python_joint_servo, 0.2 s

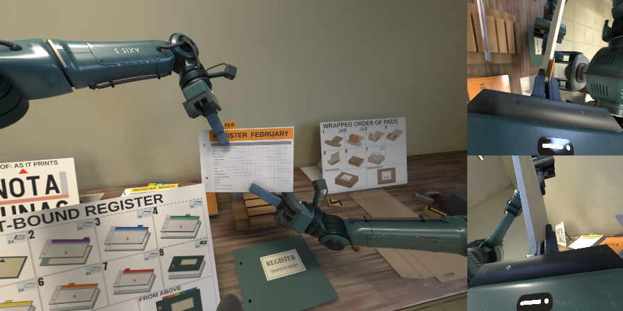R joints 78 59 -113 123 63 48 -151, 388 -57 231, 29 87 41, 90 -11 -42, 5. L joints 120 18 -108 68 -24 92 -42, 444 15 331, -42 -43 -80, -90 10 42, 5. Torso joints 345. Base. Camera 119 -2 494, 84 -2 -54, -2 -100 0
right.servo_j([1.362, 1.033, -1.981, 2.141, 1.108, 0.841, -2.639])
right.gripper.move(0.005)
left.servo_j([2.097, 0.323, -1.882, 1.190, -0.413, 1.606, -0.730])
left.gripper.move(0.005)
torso.move(0.345)
base.move(0.000, 0.000, 0.000)

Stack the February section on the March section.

right.gripper.move(0.000)
left.gripper.move(0.000)
